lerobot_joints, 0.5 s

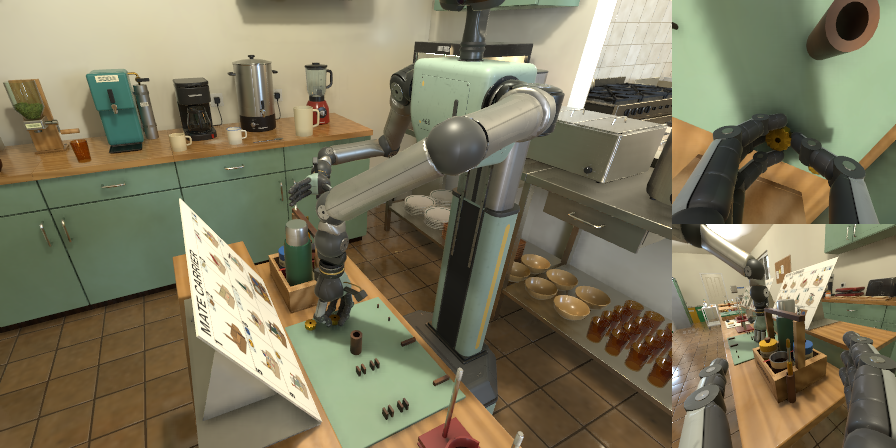R joints -21 36 13 111 -53 28 115, 449 -198 188, 50 87 -3, 87 -50 -1, 126, tips 0 -75 145, 23 74 147, 0 74 147, -23 74 147. L joints 92 24 -127 83 -54 5 -6, 561 183 27, 0 1 -100, 92 39 0, 22, tips 0 15 142, 23 -6 143, 0 -25 148, -23 -6 142. Torso joints 776. Base. Camera 851 810 682, -38 -79 -48, -90 43 0
{"right_j1.pos": -20.7, "right_j2.pos": 35.6, "right_j3.pos": 12.6, "right_j4.pos": 110.7, "right_j5.pos": -53.1, "right_j6.pos": 27.8, "right_j7.pos": 114.6, "right_grip.pos": 100, "right_thumb_x.pos": 0.0, "right_thumb_y.pos": -75.3, "right_thumb_z.pos": 145.1, "right_index_x.pos": 23.0, "right_index_y.pos": 73.6, "right_index_z.pos": 146.7, "right_middle_x.pos": 0.0, "right_middle_y.pos": 73.6, "right_middle_z.pos": 146.7, "right_ring_x.pos": -23.0, "right_ring_y.pos": 73.6, "right_ring_z.pos": 146.7, "left_j1.pos": 91.5, "left_j2.pos": 23.5, "left_j3.pos": -127.1, "left_j4.pos": 82.7, "left_j5.pos": -54.1, "left_j6.pos": 5.4, "left_j7.pos": -6.3, "left_grip.pos": 17, "left_thumb_x.pos": 0.0, "left_thumb_y.pos": 14.7, "left_thumb_z.pos": 142.1, "left_index_x.pos": 23.0, "left_index_y.pos": -5.7, "left_index_z.pos": 142.9, "left_middle_x.pos": 0.0, "left_middle_y.pos": -25.0, "left_middle_z.pos": 148.0, "left_ring_x.pos": -23.0, "left_ring_y.pos": -5.5, "left_ring_z.pos": 142.5, "t1.pos": 776.1, "forward.pos": 0.0, "left.pos": 0.0, "turn_left.pos": 0.0}

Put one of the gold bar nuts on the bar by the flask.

{"right_j1.pos": -20.7, "right_j2.pos": 35.6, "right_j3.pos": 12.7, "right_j4.pos": 110.8, "right_j5.pos": -53.1, "right_j6.pos": 27.8, "right_j7.pos": 114.5, "right_grip.pos": 100, "right_thumb_x.pos": 0.0, "right_thumb_y.pos": -75.3, "right_thumb_z.pos": 145.1, "right_index_x.pos": 23.0, "right_index_y.pos": 73.6, "right_index_z.pos": 146.8, "right_middle_x.pos": 0.0, "right_middle_y.pos": 73.6, "right_middle_z.pos": 146.8, "right_ring_x.pos": -23.0, "right_ring_y.pos": 73.6, "right_ring_z.pos": 146.8, "left_j1.pos": 95.3, "left_j2.pos": 25.2, "left_j3.pos": -125.6, "left_j4.pos": 86.4, "left_j5.pos": -57.2, "left_j6.pos": 6.4, "left_j7.pos": -5.3, "left_grip.pos": 6, "left_thumb_x.pos": 0.0, "left_thumb_y.pos": 7.5, "left_thumb_z.pos": 140.1, "left_index_x.pos": 23.0, "left_index_y.pos": -8.7, "left_index_z.pos": 144.1, "left_middle_x.pos": 0.0, "left_middle_y.pos": -6.6, "left_middle_z.pos": 143.1, "left_ring_x.pos": -23.0, "left_ring_y.pos": -7.3, "left_ring_z.pos": 143.7, "t1.pos": 776.1, "forward.pos": 0.1, "left.pos": 0.0, "turn_left.pos": 0.0}
